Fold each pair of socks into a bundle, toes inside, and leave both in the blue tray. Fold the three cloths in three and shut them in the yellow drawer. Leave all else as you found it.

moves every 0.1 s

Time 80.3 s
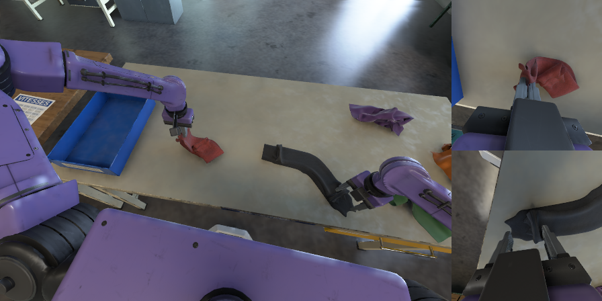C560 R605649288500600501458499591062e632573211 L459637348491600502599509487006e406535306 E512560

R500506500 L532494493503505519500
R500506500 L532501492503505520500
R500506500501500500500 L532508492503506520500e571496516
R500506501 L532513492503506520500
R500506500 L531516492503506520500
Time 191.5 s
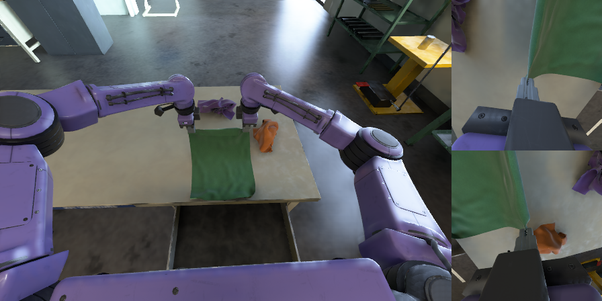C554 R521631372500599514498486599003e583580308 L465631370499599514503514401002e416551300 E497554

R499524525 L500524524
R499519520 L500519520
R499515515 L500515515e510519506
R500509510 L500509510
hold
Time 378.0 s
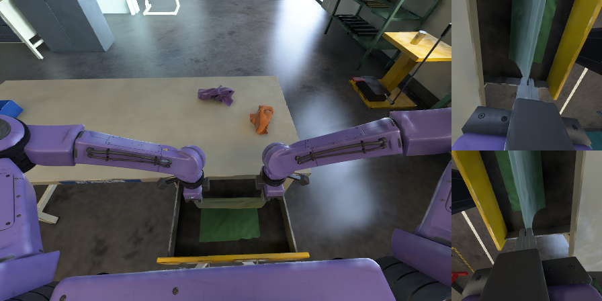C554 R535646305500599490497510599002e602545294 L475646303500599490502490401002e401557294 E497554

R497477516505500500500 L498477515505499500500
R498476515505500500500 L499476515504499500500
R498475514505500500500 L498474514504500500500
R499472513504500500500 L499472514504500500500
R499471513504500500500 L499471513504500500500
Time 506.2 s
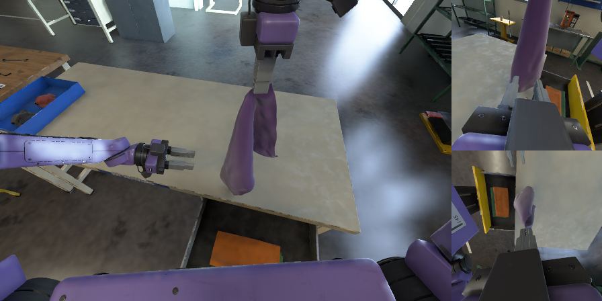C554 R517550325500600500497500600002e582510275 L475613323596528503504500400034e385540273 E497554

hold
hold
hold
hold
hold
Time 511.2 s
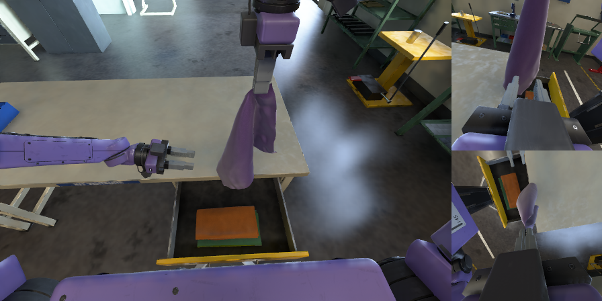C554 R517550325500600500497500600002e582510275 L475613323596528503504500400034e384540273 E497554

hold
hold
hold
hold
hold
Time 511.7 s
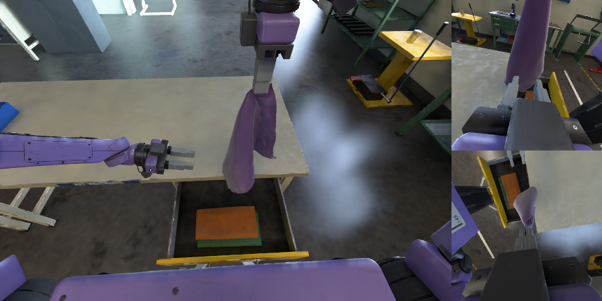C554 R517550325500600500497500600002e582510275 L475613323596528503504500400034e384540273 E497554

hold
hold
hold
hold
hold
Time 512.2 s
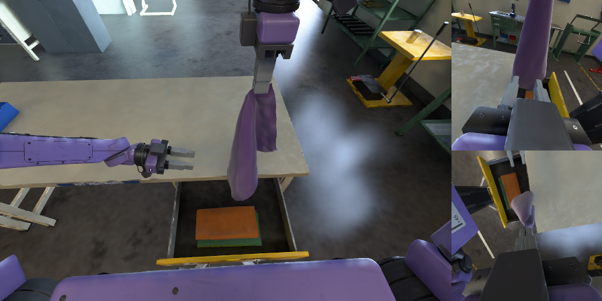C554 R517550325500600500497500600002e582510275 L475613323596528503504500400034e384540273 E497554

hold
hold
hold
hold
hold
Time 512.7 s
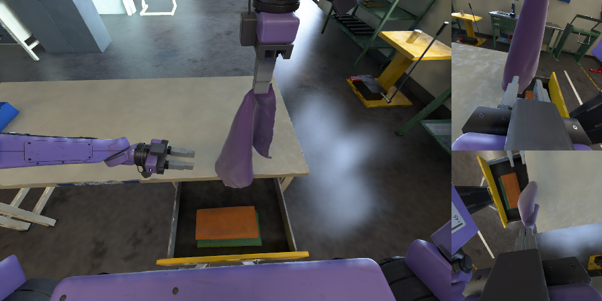C554 R517550325500600500497500600002e582510275 L475613323596528503504500400034e384540273 E497554

hold
hold
hold
hold
hold
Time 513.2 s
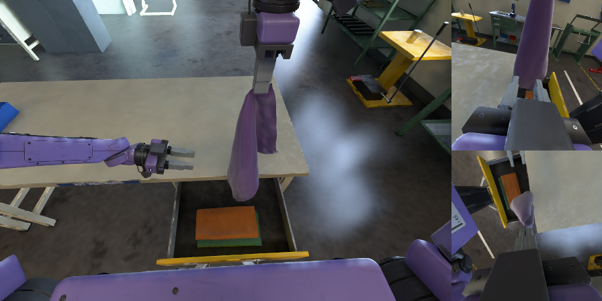C554 R517550325500600500497501600002e582510275 L475613323596528503504500400034e384540273 E497554

hold
hold
hold
hold
hold
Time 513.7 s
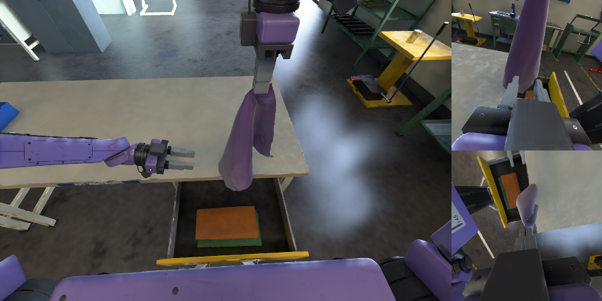C554 R517550325500600500497501600002e582510275 L475613323596528503504500400034e384540273 E497554

hold
hold
hold
hold
hold
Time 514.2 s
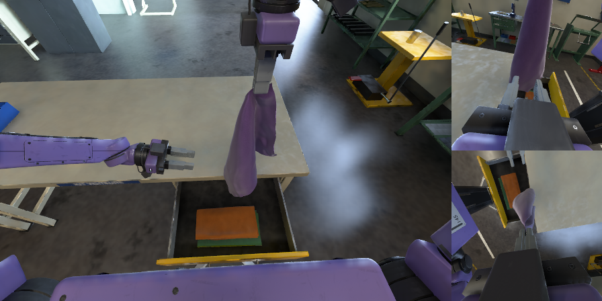C554 R517550325500600500497501600002e582510275 L475613323596528503504500400034e384540273 E497554

hold
hold
hold
hold
hold
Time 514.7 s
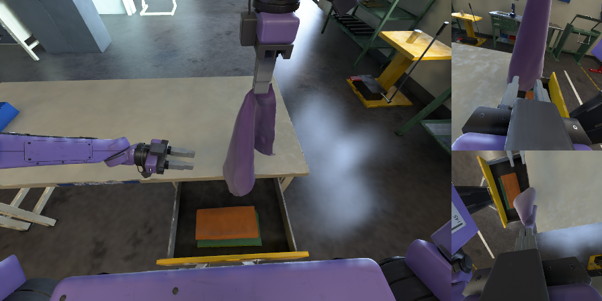C554 R517550325500600500497501600002e582510275 L475613323596528503504500400034e384540273 E497554

hold
hold
hold
hold
hold
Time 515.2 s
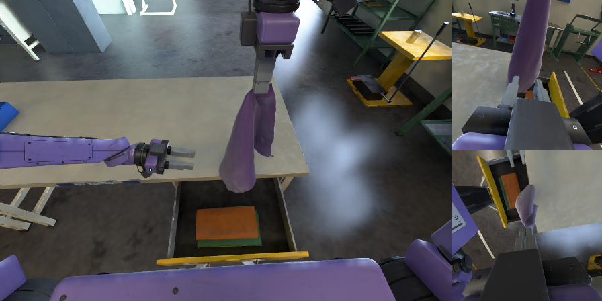C554 R517550325500600500497501600002e582510275 L475613323596528503504500400034e384540273 E497554

hold
hold
hold
hold
hold
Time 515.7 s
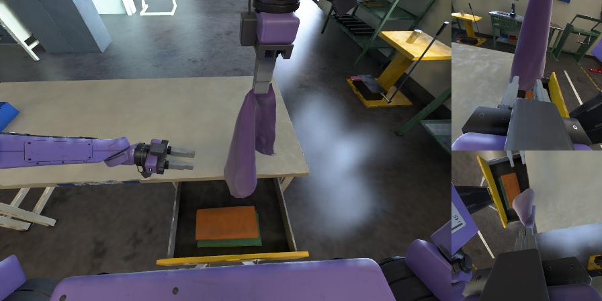C554 R517550325500600500497501600002e582510275 L475613323596528503504500400034e384540273 E497554

hold
hold
hold
hold
hold
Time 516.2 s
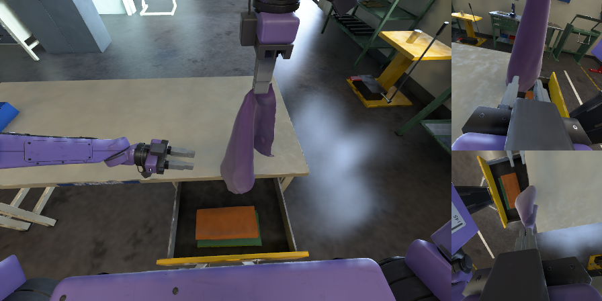C554 R517550325500600500497501600002e582510275 L475613323596528503504500400034e384540273 E497554

hold
hold
hold
hold
hold
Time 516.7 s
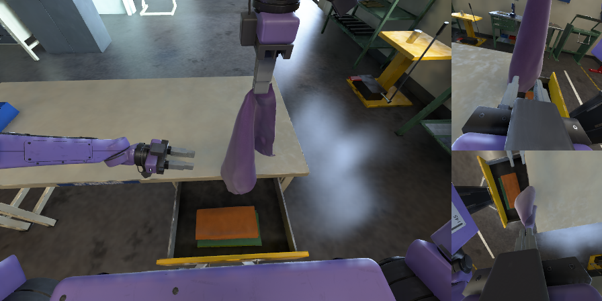C554 R517550325500600500497501600002e582510275 L475613323596528503504500400034e384540273 E497554

hold
hold
hold
hold
hold
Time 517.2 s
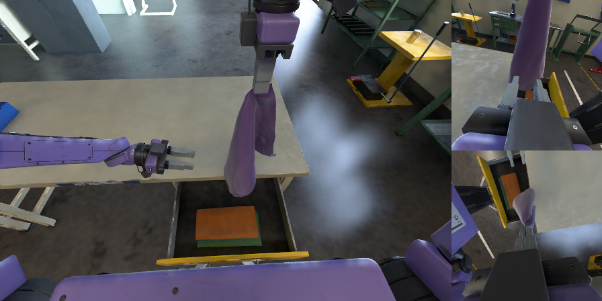C554 R517550325500600500497501600002e582510275 L475613323596528503504500400034e384540273 E497554

hold
hold
hold
hold
hold
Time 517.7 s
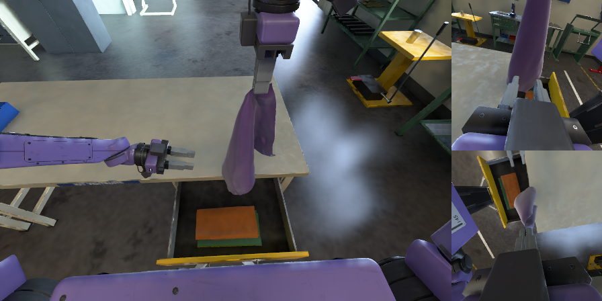C554 R517550325500600500497501600002e582510275 L475613323596528503504500400034e384540273 E497554

hold
hold
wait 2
R500500500500504500500
R500500499500508500500
R500500499500515500500 L499499499
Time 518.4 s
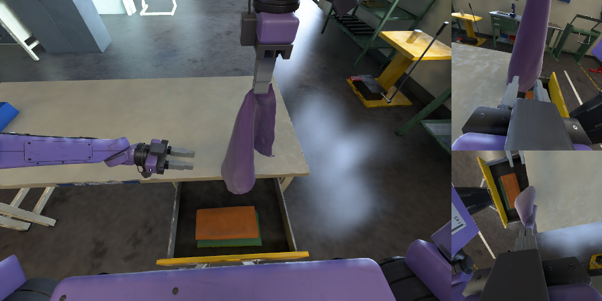C554 R517550325500600499499501600002e582510275 L475613323596528503504500400034e384540273 E497554

R500500498500520500500 L499499498
R500500498500524500500 L499498498
R500500498500526500500 L499498498
R500500498500526500500e495494490 L499498498
R500499498500526500500e498496494 L500498498500500499500
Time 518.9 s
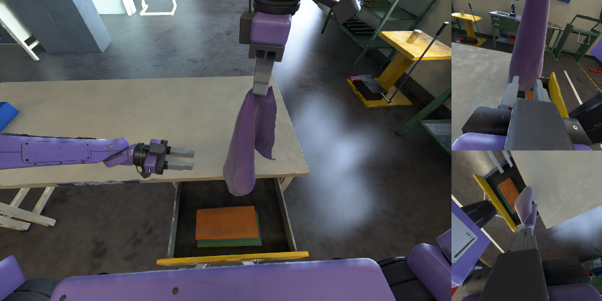C554 R517550324500600499525501597002e580507271 L474612322596528503504500400034e384540272 E497554

R500500499500526500500e500499498 L500498498
R500499499500526500500e502501501 L500498498
R500500499500526500500e503502502 L500498497
R500500498500526500500 L501498497
R500500498500526500500e501500499 L501498497
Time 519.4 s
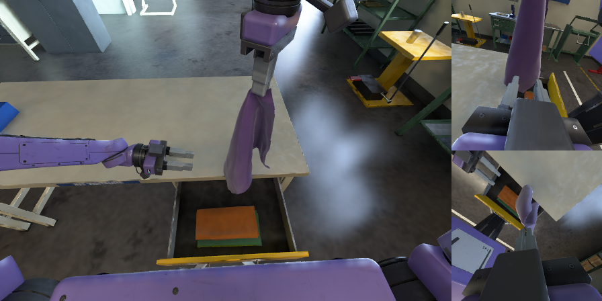C554 R517550324500600499556500583002e581507271 L474612321596527503504500400034e384540271 E497554

R500500498500526500500e502500500 L501498497
R500500498500526500500e503502502 L500497497
R500500498500526500500e503502502 L501497498
R501500498500526500500 L501498498
R500500498500526500500e501500499 L501498497
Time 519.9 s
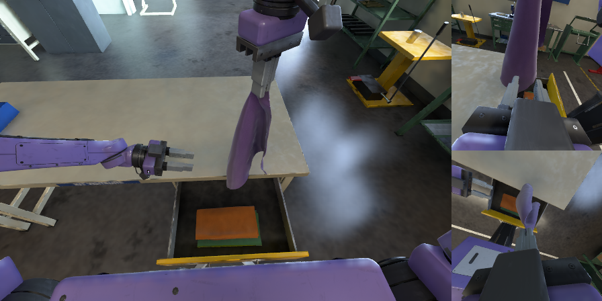C554 R517550323500600500581500558002e581507271 L474611320596527503504500400034e383539270 E497554

R500500498500526500500e501500500 L501497497500499499500
R500500498500526500500 L501497497
R500500499500526500500e501500499 L502497497
R500499499500526500500e501500500 L502497497
R500500499500526500500e503502502 L502497497
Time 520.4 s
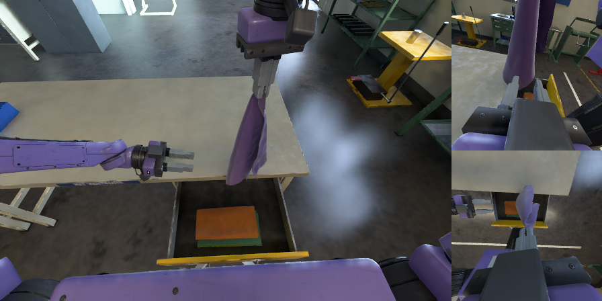C554 R517550322500600500596500528002e581507270 L475610319596526504504500400034e383539269 E497554

R501500498500527500500e503502502 L502497497
R500500498500526500500 L502497497
R500499498500526500500e501500499 L502497497
R500499498500526500500e501500500 L503497497
R500500498500526500500e503502502 L503497497
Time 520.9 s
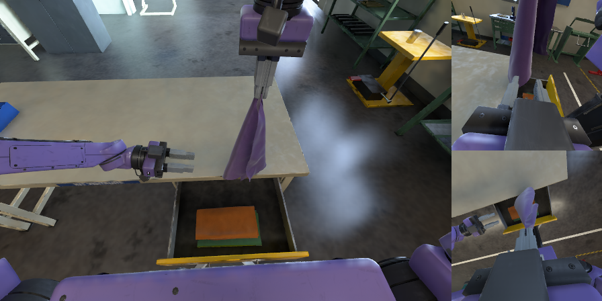C554 R517550322500600500599500490002e582507270 L476609318596526504505500400034e382538268 E497554

R500500498500526500500e503502502 L504497497
R500500498500526500500 L504496497501500499500
R500500498500526500500e500500499 L505496497
R500500498500526500500e501501500 L505496496
R500500498500526500500e503503503 L505496496
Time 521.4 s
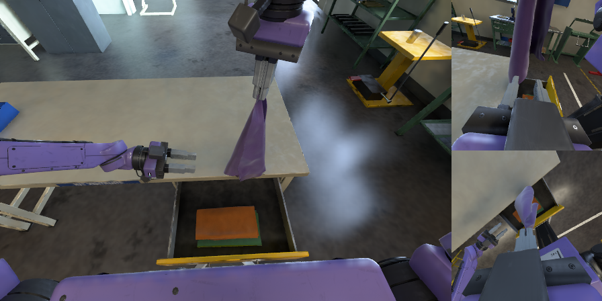C554 R517550321500600500590500457002e582507270 L477607317597525504504500400034e382538268 E497554

R500500499500526500500e503502503 L505496496
R501500499500527500500 L505496497
R501500499500527500500 L506496497
R500499498500526500500e495494491 L506496496
R500499498500526500500 L506496496
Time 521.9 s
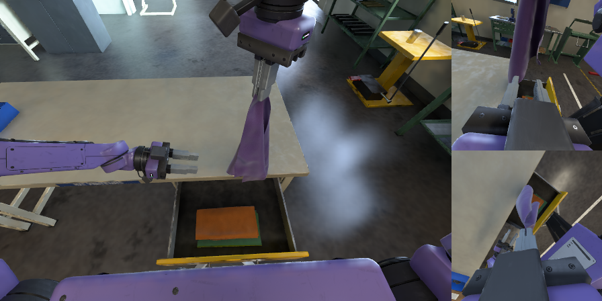C554 R517551321500600500570500428002e582507269 L479606316597525505505500400034e382538267 E497554

R500499498500526500500 L506496496
R500500499500526500500 L507496497500500499500
R500500498500525500500e494494490 L507496497
R500500498500522500500 L506496497
R500500499500519500500 L505497497
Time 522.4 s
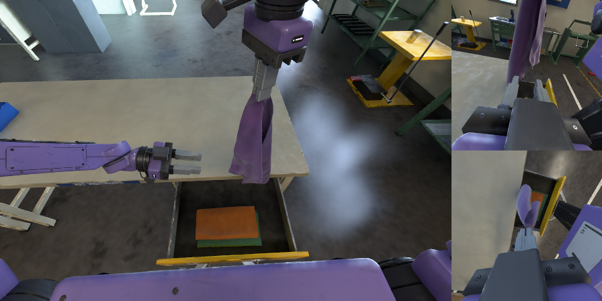C554 R517550320500600500542500409002e580504265 L482604314597524504504500400034e382537267 E497554

R500499499500515500500
L502499498
L501499499
hold
hold
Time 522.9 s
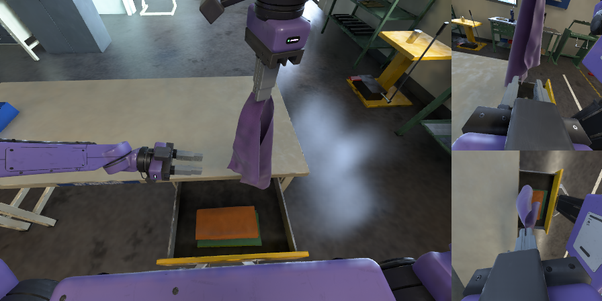C554 R517550320500600500530500405002e579503263 L483604314597524505505500400034e382537267 E497554

hold
hold
hold
hold
hold
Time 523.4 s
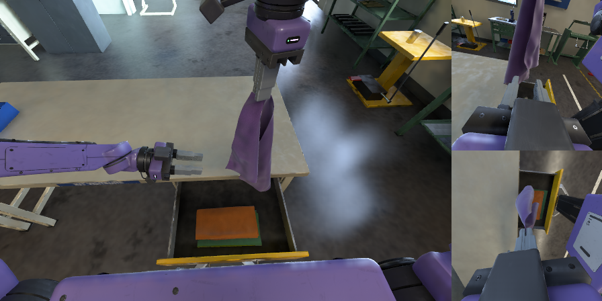C554 R517550320500600500530500405002e579503263 L483604314597524505505500400034e382537267 E497554

hold
hold
hold
hold
hold
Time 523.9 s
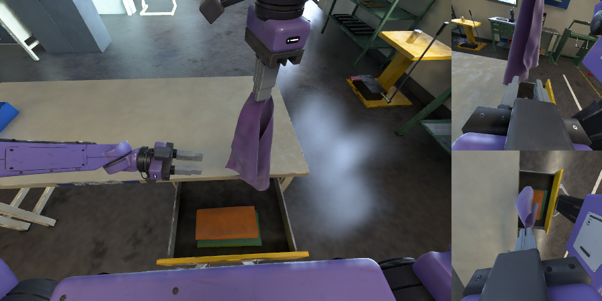C554 R517550320500600500530500405002e579503263 L483604314597524505505500400034e382537267 E497554

hold
hold
hold
hold
hold
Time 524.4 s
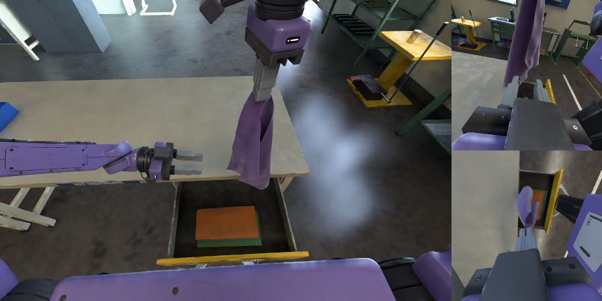C554 R517550320500600500530500405002e579503263 L483604314597524505505500400034e382537267 E497554

hold
hold
hold
hold
hold
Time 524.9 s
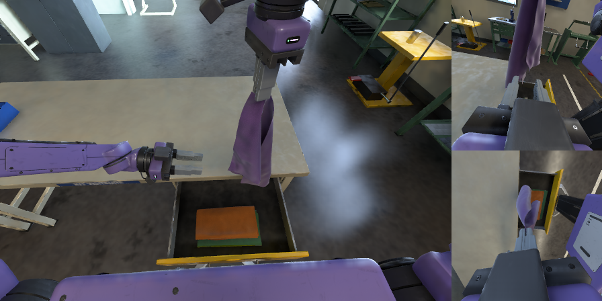C554 R517550320500600500530500405002e579503263 L483604314597524505505500400034e382537267 E497554

hold
hold
hold
hold
hold
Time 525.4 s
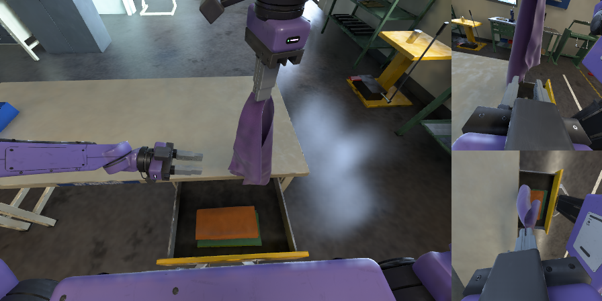C554 R517550320500600500530500405002e579503263 L483604314597524505505500400034e382537267 E497554

hold
hold
hold
hold
hold
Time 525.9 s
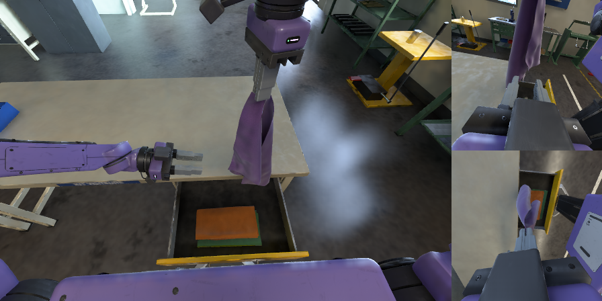C554 R517550320500600500530500405002e579503263 L483604314597524505505500400034e382537267 E497554

hold
hold
hold
hold
hold
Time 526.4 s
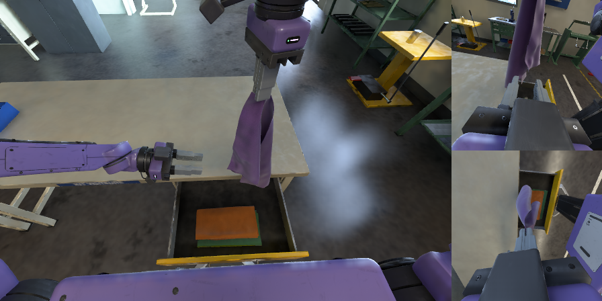C554 R517550320500600500530500405002e579503263 L483604314597524505505500400034e382537267 E497554

hold
hold
hold
hold
hold
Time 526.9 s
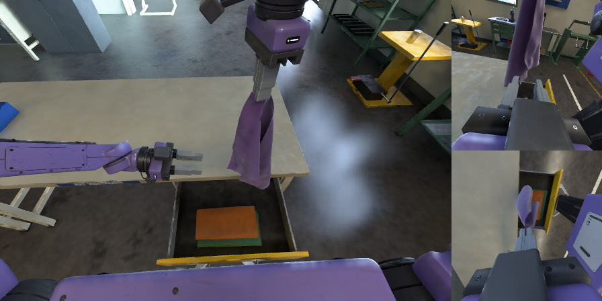C554 R517550320500600500530500405002e579503263 L483604314597524505505500400034e382537267 E497554

hold
hold
hold
hold
hold
hold
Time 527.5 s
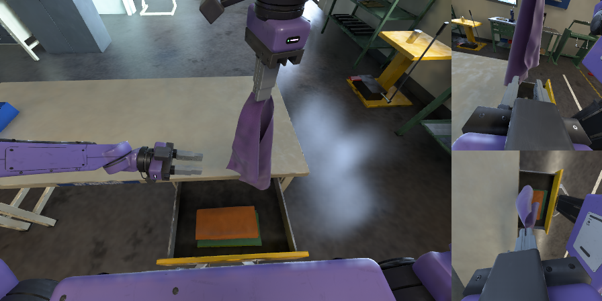C554 R517550320500600500530500405002e579503263 L483604314597524505505500400034e382537267 E497554

hold
hold
L506500500500500501500
L514501500500501502500
L524502501499501503500
L532504502499501504500
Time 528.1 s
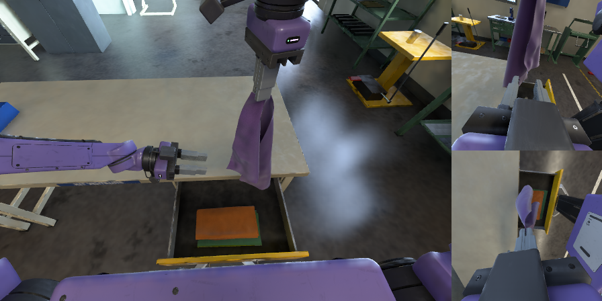C554 R517550320500600500530500405002e579503263 L487604314596526504504500400034e384537269 E497554

L537505502e519500525
L539506501500500503500
L538507501
L535508500
L528508500
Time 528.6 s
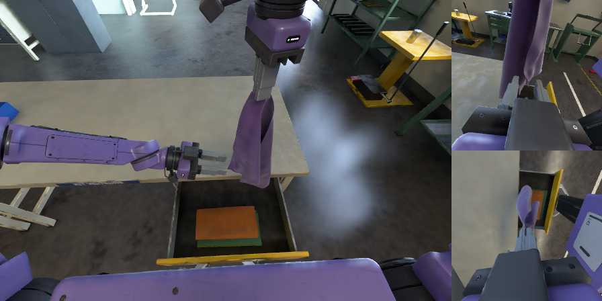C554 R517550320500600500530500405002e578503263 L501607315596529503503500400034e391538279 E497554

R500500500 L522507500
L513505501
L507503500
hold
hold
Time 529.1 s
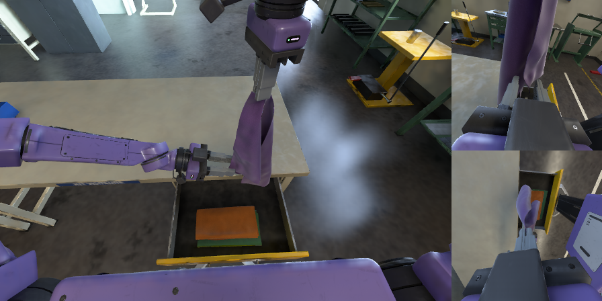C554 R517550320500600500530500405002e578503263 L506608315596529503504500400034e393542283 E497554

hold
hold
hold
L500500500500500500466
hold
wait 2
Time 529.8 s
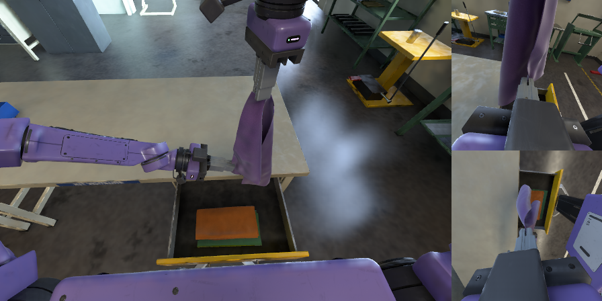C554 R517550320500600500530500405002e578503263 L506608315596529504504500400002e393542283 E497554

hold
hold
hold
hold
hold
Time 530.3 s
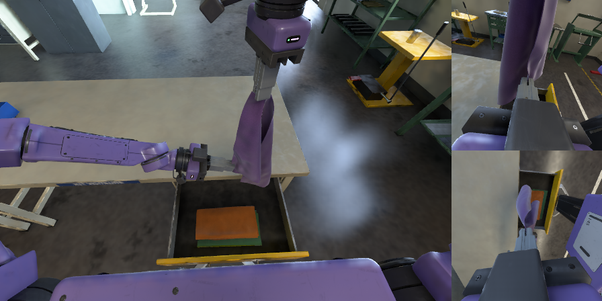C554 R517550320500600500530500405002e578503263 L506608315596529504504500400002e393542283 E497554

hold
hold
R503501498500502503500 L496498500500500503500
R505502497499503506500 L492496500500500506500
R509503494499504511500 L486493500499500510500
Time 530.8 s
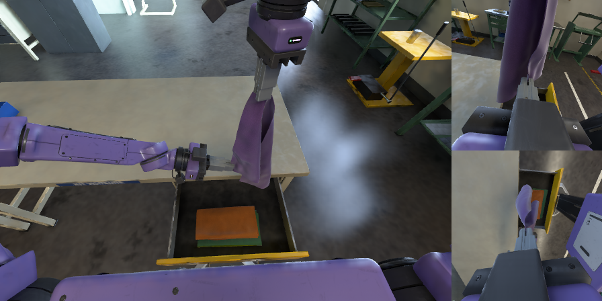C554 R517550319498600500529500404002e580504263 L505608315595531504504500400002e393540282 E497554

R513505493499505514500 L481491500499500514500
R515506492498506517500 L478490500499500516500
R515507492498506518500e545518493 L477489500499500518500
R513508493498507518500 L477488500499500518500
R512509494498506518500 L476488500499500518500
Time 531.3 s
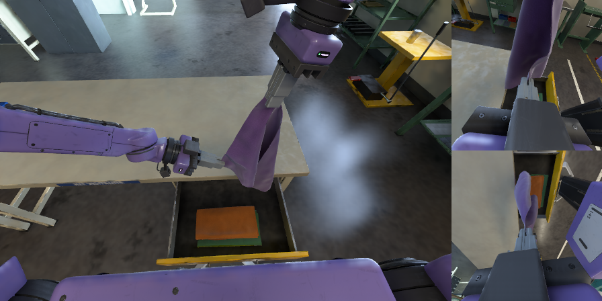C554 R522552317480598499523504403002e595509260 L498605315588547503504500400002e399522273 E497554

R511510495498506518500e544530497 L477487499500500519500e538452465
R510510496497505519500e546537502 L477487498500500519500e542456464
R510510497497504519500e546543506 L478486498499500520500e544460463
R510511498497504519500e543547505 L479486498499500520500e544466463
R509513499497504519500e539547502 L479485498499500520500e540473464
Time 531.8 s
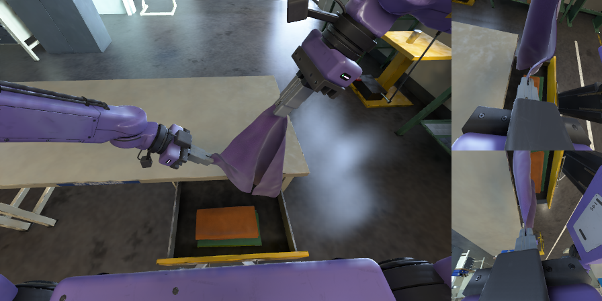C554 R526556315456590498515505401002e612522260 L489600314575566503504500400002e414506260 E497554

R508514498497504519500e536549500 L480485497499500520500e519484470
R507515498496504519500e533550498 L480485496499500520500e493495479
R506515498497504519500e530550496 L481485496499500520500e476504488
R504517499497503519500 L482485498499500520500e473507493
R503518499497503519500 L483486499499500520500e480506496
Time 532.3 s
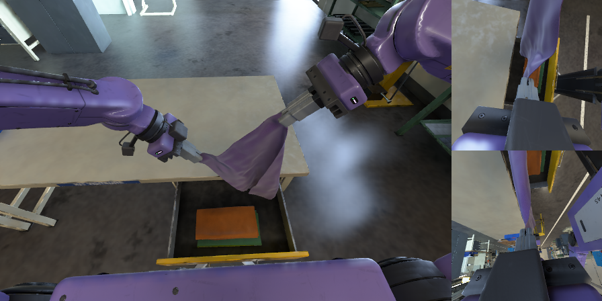C554 R529562315435576497508504400002e624541260 L482594313555583502504499400002e413504251 E497554

R502520498497502519500 L485486500500500520500e490504498
R503521498497502520500 L487487499500500520500e498501499
R502523497498501520500 L488487499500500520500e504498499
R501524498498501520500 L488487499499500520500e509496500
R501526498498501519500 L489488499499500520500e514495501
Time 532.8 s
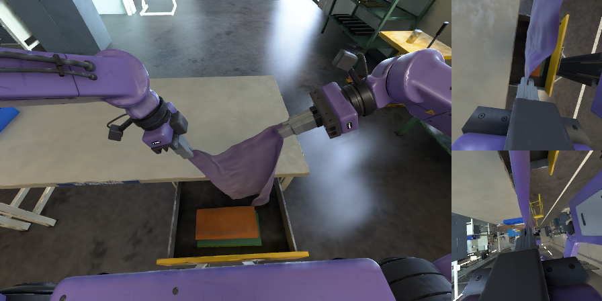C554 R530571314416554496505502400002e631558255 L476588312530595501504500400002e412504250 E497554

R501527499498501519500 L490489499499500520500e517494501
R501528499498501518500 L491490499499500519500e519494501
R501526499498501517500 L493491498499500517500e519494502
R500523499499501514500 L495492498499500514500e515496502
R500518499499501511500 L496494499500500511500e511497503
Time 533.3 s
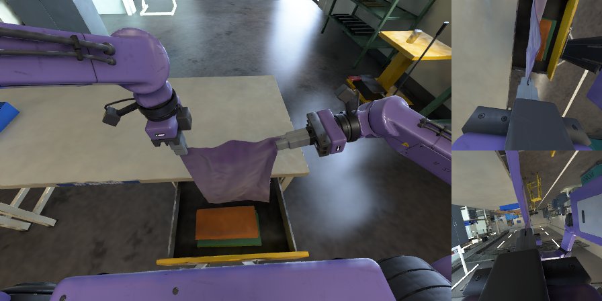C554 R530581314406533496504500400002e633570249 L472585312506600500504500400002e418502251 E497554

R499512500 L497496499500500507500e506499503
L498498500
hold
R500501500
hold
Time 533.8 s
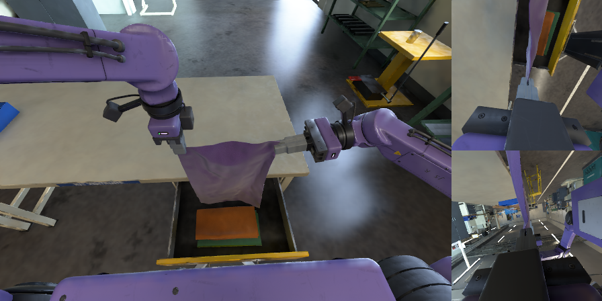C554 R530584314404528497504500400002e633572248 L472584312500600500504500400002e420502251 E497554

hold
hold
hold
hold
hold
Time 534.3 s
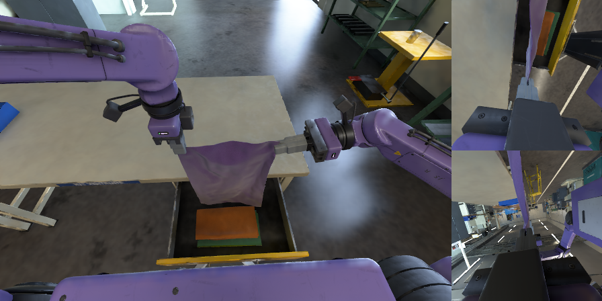C554 R530584314404528497504500400002e633573248 L472584312500600500504500400002e420502251 E497554

hold
hold
hold
hold
hold
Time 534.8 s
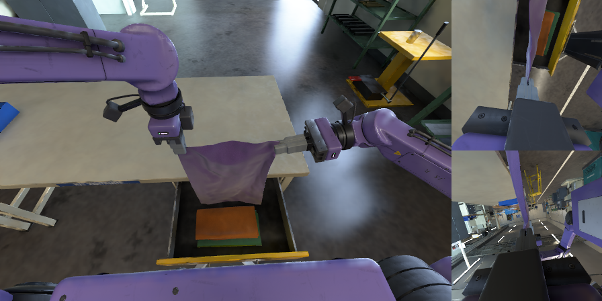C554 R530584314404528497504500400002e633573248 L472584312500600500504500400002e420502251 E497554

hold
hold
hold
hold
hold
